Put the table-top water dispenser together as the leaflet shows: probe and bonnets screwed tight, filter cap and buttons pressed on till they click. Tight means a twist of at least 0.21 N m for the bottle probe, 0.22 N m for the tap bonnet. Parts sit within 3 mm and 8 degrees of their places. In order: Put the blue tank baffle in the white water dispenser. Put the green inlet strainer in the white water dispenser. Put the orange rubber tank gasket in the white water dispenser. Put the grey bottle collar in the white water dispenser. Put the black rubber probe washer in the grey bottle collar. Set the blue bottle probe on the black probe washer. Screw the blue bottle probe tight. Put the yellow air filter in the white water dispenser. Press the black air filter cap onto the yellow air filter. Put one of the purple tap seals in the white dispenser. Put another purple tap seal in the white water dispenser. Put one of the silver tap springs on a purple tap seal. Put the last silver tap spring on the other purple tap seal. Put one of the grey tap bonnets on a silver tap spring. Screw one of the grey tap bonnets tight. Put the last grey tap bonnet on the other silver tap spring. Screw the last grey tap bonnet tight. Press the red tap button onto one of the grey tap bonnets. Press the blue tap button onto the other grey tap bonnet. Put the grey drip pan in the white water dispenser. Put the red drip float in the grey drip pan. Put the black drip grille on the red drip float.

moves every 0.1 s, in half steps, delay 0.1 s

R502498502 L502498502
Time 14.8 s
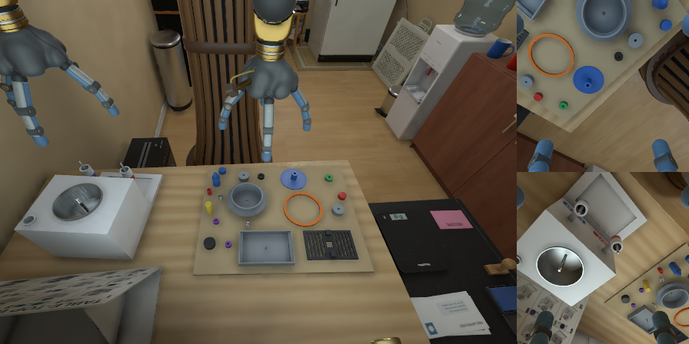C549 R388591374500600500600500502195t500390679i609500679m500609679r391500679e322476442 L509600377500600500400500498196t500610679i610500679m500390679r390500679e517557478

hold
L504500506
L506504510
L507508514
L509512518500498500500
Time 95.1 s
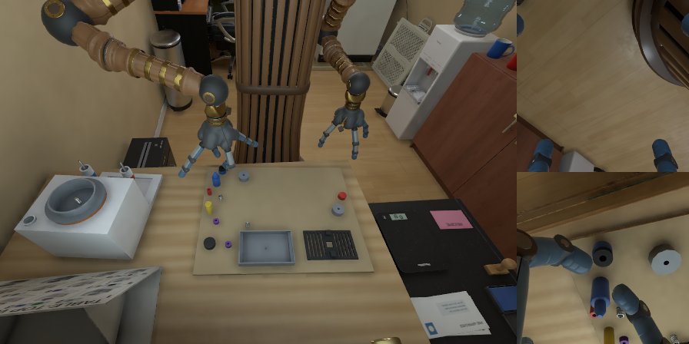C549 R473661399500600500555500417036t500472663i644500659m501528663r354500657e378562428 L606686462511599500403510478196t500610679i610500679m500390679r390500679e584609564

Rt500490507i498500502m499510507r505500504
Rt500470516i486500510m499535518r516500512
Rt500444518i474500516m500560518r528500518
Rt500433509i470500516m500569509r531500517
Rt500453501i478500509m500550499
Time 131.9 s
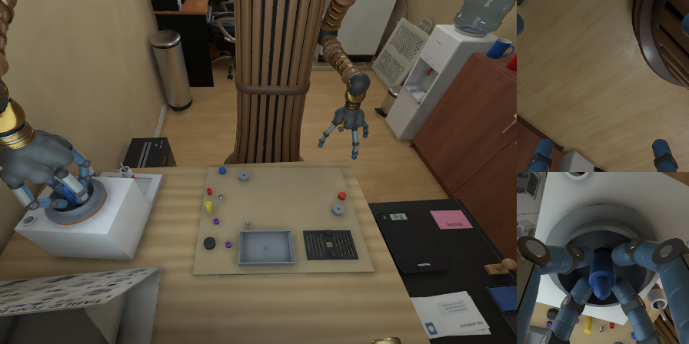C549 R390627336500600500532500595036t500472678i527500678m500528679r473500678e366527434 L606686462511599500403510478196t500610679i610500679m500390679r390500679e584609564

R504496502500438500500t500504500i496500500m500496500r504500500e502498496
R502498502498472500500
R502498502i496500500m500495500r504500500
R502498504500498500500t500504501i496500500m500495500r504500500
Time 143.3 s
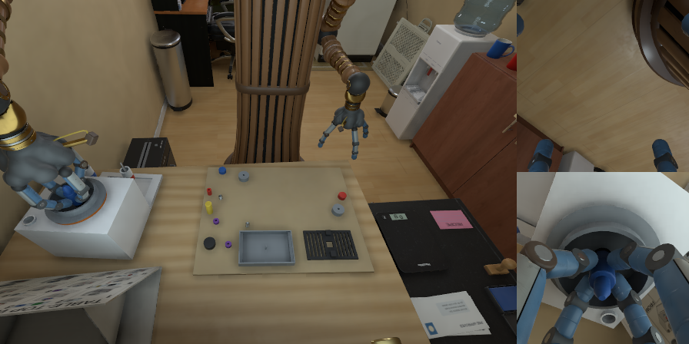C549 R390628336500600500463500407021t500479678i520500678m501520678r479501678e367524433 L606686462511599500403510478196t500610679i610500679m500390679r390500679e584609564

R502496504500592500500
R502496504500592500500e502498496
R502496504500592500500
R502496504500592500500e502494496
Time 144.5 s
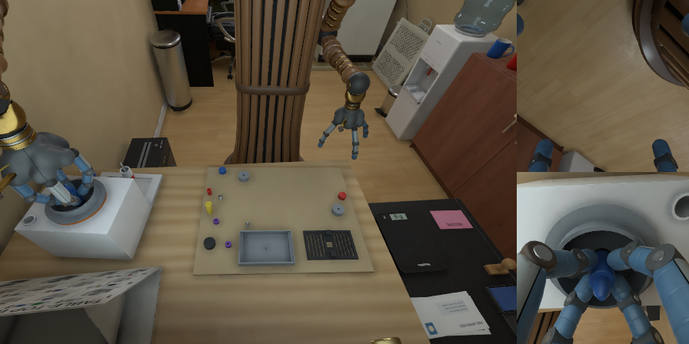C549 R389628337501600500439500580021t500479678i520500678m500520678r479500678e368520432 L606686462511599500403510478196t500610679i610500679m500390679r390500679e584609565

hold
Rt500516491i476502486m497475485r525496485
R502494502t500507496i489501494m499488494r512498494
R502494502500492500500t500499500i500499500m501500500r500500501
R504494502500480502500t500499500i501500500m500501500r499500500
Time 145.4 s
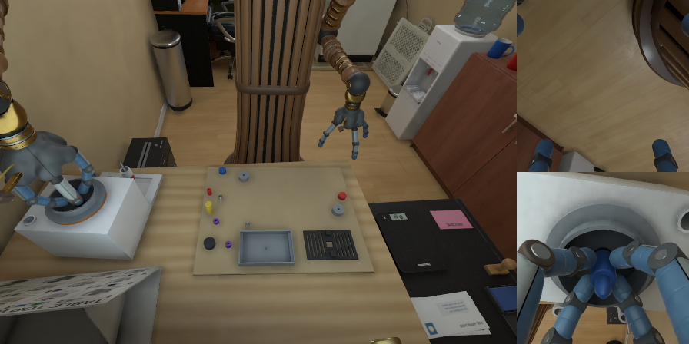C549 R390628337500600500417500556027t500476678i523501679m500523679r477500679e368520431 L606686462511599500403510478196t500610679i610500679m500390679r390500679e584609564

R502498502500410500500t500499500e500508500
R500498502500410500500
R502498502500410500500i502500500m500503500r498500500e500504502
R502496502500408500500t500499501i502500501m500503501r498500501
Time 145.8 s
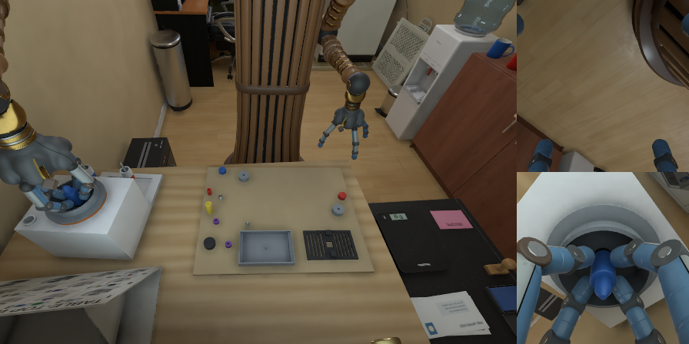C549 R390628336500600500401500490031t500474678i525500678m500524678r475500678e367522432 L606686462511599500403510478196t500610679i610500679m500390679r390500679e584609564

R502496502500408500500i502500501e500508500
R500498502500410500500t500498501
R502498502500410500500e498506500
R502498502500410500500i501500500
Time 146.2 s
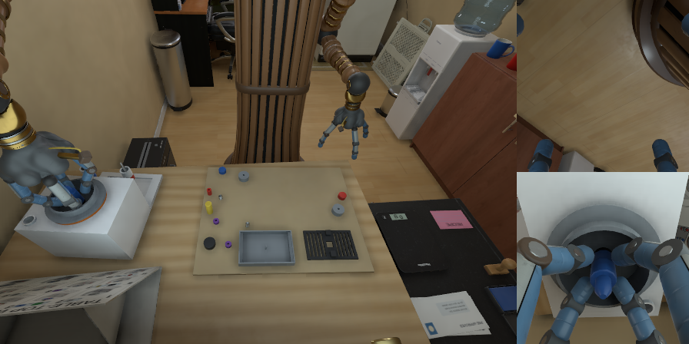C549 R389628336500600500431500427034t500473679i527500679m500527679r473500679e367524433 L606686462511599500403510478196t500610679i610500679m500390679r390500679e584609564

R502498502500410500500e500502500
R502498502500410500500
R502496502500410500500e500502500
R502498502500410500500r499500500
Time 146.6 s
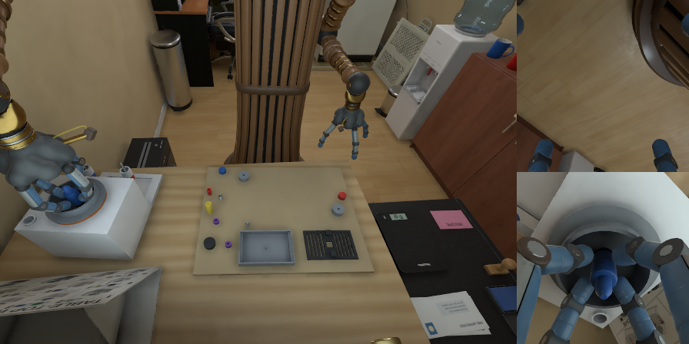C549 R389628336500600500494500400035t500472679i528500679m500527679r473500679e367524433 L606686462511599500403510478196t500610679i610500679m500390679r390500679e584609564

R502498502500410500500e500504502
R502498502500410500500
R502496502500410500500e502502496
R504498502500410500500
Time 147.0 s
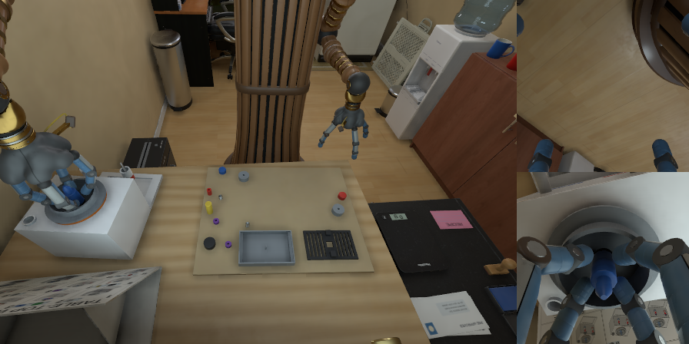C549 R389628336500600500560500420035t500472679i528500679m500527679r472500679e367525433 L606686462511599500403510478196t500610679i610500679m500390679r390500679e584609564

R502496502498408500500e500504498
R502498502498408500500
R502496502498410502500e500500500
R502496502500410502500
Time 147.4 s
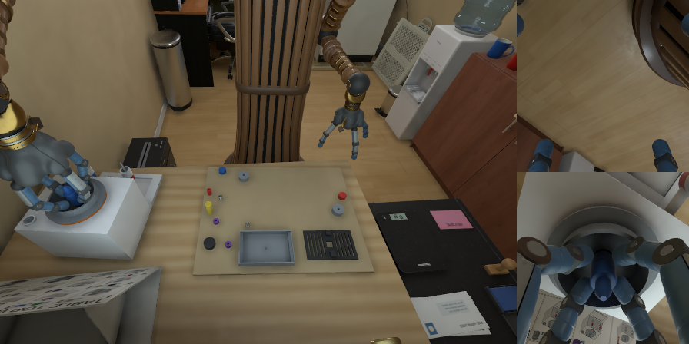C549 R389628337501600500598499479035t500472679i528500679m500527679r472500679e366526434 L606686462511599500403510478196t500610679i610500679m500390679r390500679e584610564

R504498502500410500500e502502496
R504498502500410500500
R502496502500410500500
R502498502500410500500e500502502
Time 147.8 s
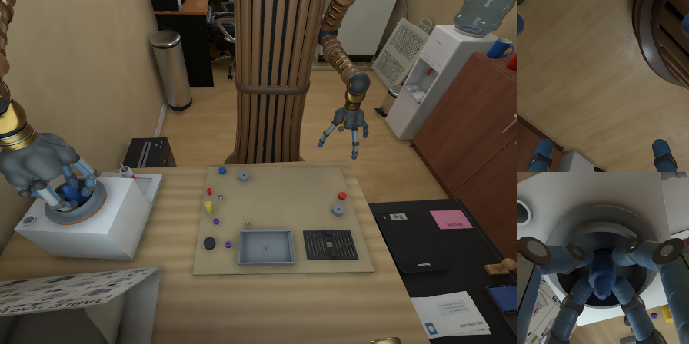C549 R390628336500600500588500547035t500472679i528500678m500527679r472500679e367526433 L606686462511599500403510478196t500610679i610500679m500390679r390500679e584609564

R500498502500426500500t500505500i496500500m500495500r505500500
R502496502500458500500
R504498502498484500500t500505500i496500500m500495500r505500500
Rt500505500i495500500m500495500r506500500
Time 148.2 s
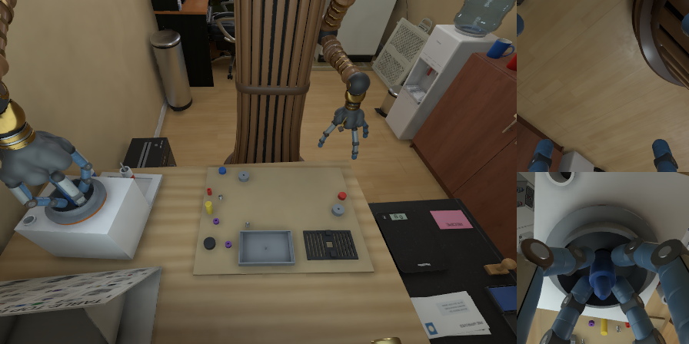C549 R389628336500600500552499585029t500476679i525500679m500524679r475500679e367527433 L606686462511599500403510478196t500610679i610500679m500390679r390500679e584609564

Rt500505500m500495500r505500500
Rt500500499i495500500m500499500r506500500
R502498502500520500500t500507496i490500495m500489494r511500494
R502500502502556500500t500516490i479500487m500477486r522500486e502500498
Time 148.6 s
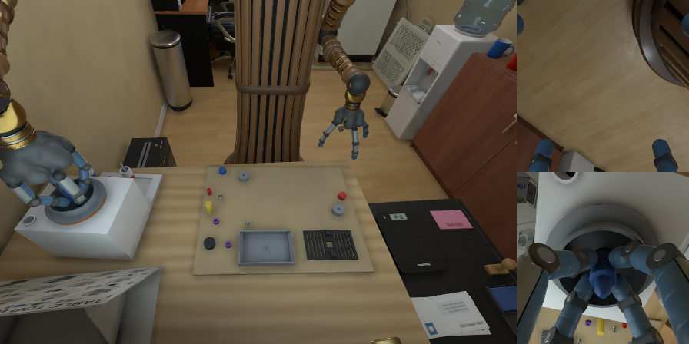C549 R390627336500600500551500586025t500478680i523500680m500522680r478500680e366527434 L606686462511599500403510478196t500610679i610500679m500390679r390500679e584609564

R500500502500584500500t500523487i469501479m499468479r531499478e502494496
R500498502500592502500t500522487
R502496504500592500500i471501481e502496494
R502496504500592500500
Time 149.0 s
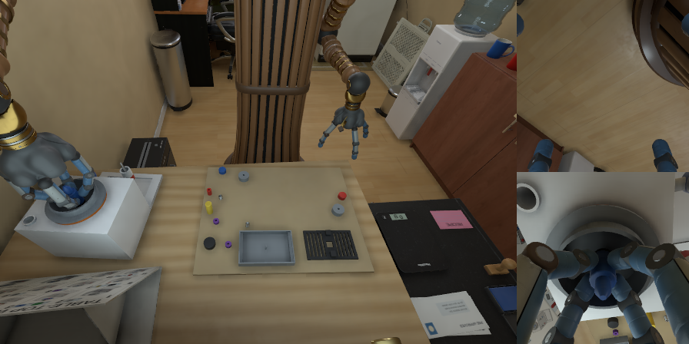C549 R390628336500600500589500546021t500480678i521500678m500520678r480501679e367526433 L606686462511599500403510478196t500610679i610500679m500390679r390500679e584609564

R502496504500594500500
R502496504500594500500e502500494
R502496504500592500500
R502496504500592500500e502498494
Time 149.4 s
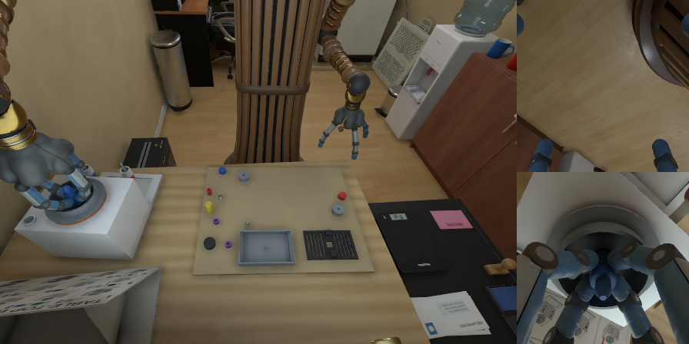C549 R390628336500600500597500476021t500480678i521500678m500520678r480501679e367526433 L606686462511599500403510478196t500610679i610500679m500390679r390500679e584609564

R502496504500592500500
R502496504500592500500e502494496
R502496502500594500500
R502496502500594500500e502498496
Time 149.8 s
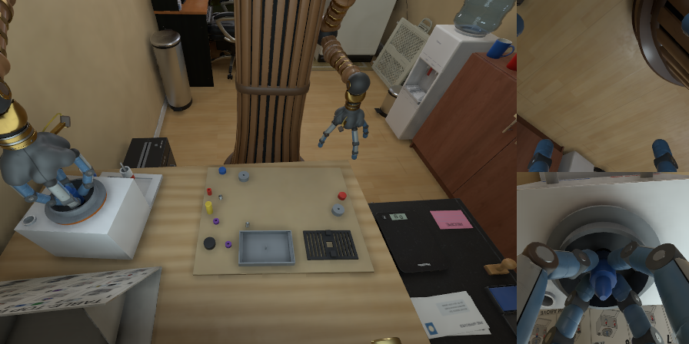C549 R389628336500600500558500418021t500480678i521500678m500521678r480501679e367525433 L606686462511599500403510478196t500610679i610500679m500390679r390500679e584609565

R502496504500592500500
R502496504500592500500e502496494
R502496502500592500500
R502496502500592500500e502496496
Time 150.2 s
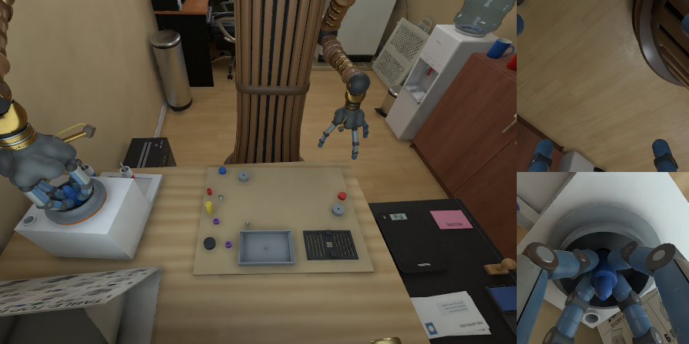C549 R389628336500600500489500401021t500480678i521500678m500521678r480501678e367524433 L606686462511599500403510478196t500610679i610500679m500390679r390500679e584609564

R502496502500594500500
R502496502500594500500t500520488r529497480e500498496
R502496502500592500500e502496498
R504496502500592500500i470504480m496470480r529495481e502494498
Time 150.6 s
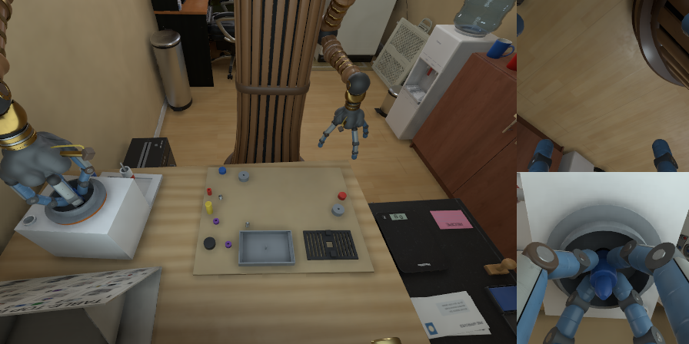C549 R389628337500600500426500433021t500480678i521498678m502520678r481502678e367524433 L606686462511599500403510478196t500610679i610500679m500390679r390500679e584609564

R504496502500594500500
R502496500500594500500i470506480m493470480r528493481e502494498
R502496500500594500500i470508480r527491482
R502496500500594502500i470510480m489471481r527489482e504492492
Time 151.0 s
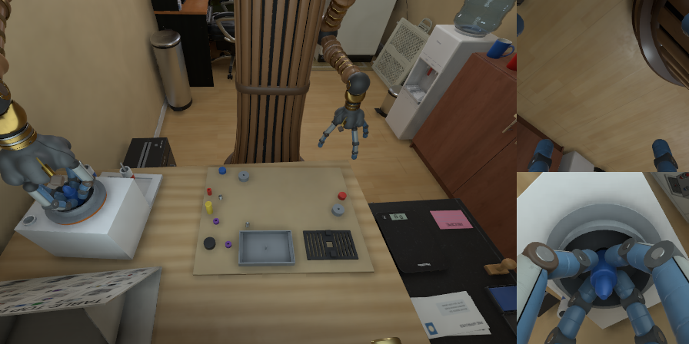C549 R390628337501600500400501497020t500480678i521495678m506520678r482505678e367523432 L606686462511599500403510478196t500610679i610500679m500390679r390500679e584609564

R502494502500596502500i472514482m486471482r527485482
R502494502500596500500t501520488i472516482m484471481r527482482e502490498
R502494504500592500500t501520488i475519483m482472482r527478482
R502494504500564502500t501521488i477523484m479473482r527474481
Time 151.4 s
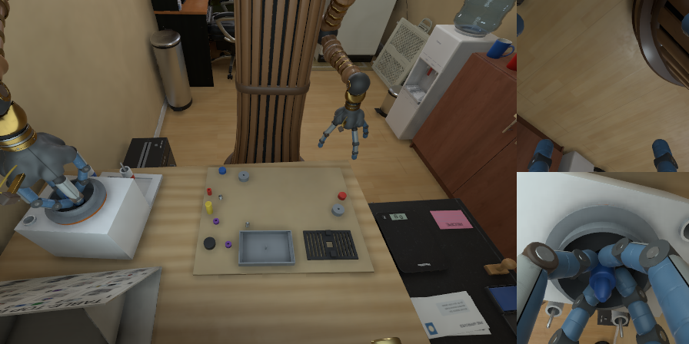C549 R390629336501600500423500563018t500480678i517489676m511517677r483512677e368521431 L606686462511599500403510478196t500610679i610500679m500390679r390500679e584609564

Rt501521488i479525485m478475483r527472481
Rt501521487i480526485m476476483
Rt502521487m475475483
R502496502500500500500t502521487m474475482
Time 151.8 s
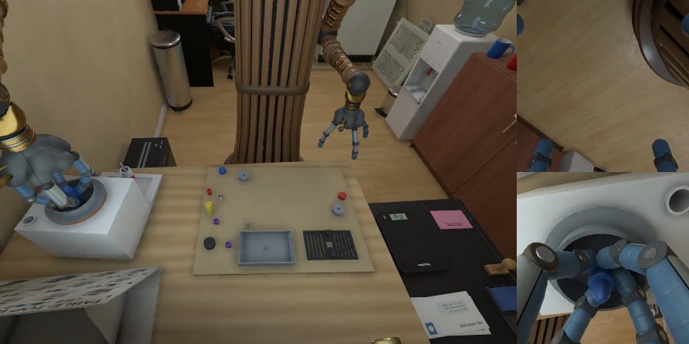C549 R389629336500600500442500582016t500480678i515489675m511516676r483514676e368521431 L606686462511599500403510478196t500610679i610500679m500390679r390500679e584609565

Rt502521487i480526486
R504496504t502521487i481525486
Rt502521487r528471480
Rt502520488i481523487m477475483r528474481
Rt501510495i491512495m488488494r516490492
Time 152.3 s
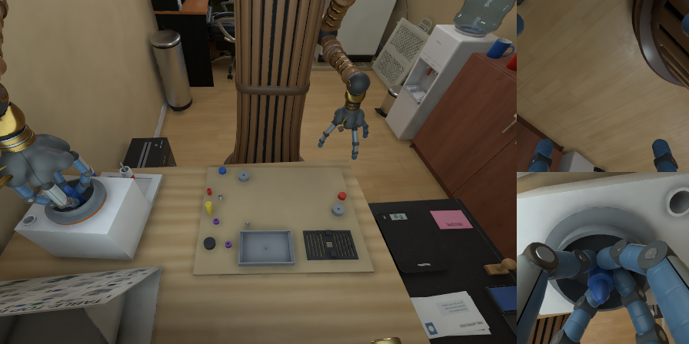C549 R389629336501600500441500581016t500480678i515490675m510516676r482514676e368521431 L606686462511599500403510478196t500610679i610500679m500390679r390500679e584609565

R504494508500506502500t500499500i500501500m500500501r500500501
R506492508i501500500m500501500r499500500
Rt500499500i501501500m499502500r498499500
Rt500499499i501502499m498502499r497499499
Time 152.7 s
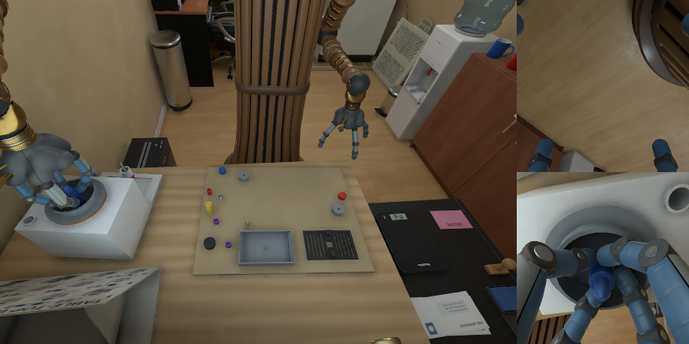C549 R389628336500600500443500582020t500478679i517488676m513518677r482515677e368521431 L606686462511599500403510478196t500610679i610500679m500390679r390500679e584609565

Rt500498499i502502499m498503499r496499500
R502498504t500495499i506505500m495508500r493494501
Rt500494500i508509502m494509501r493490502
Rt500497501i509510503m491507502r495489502
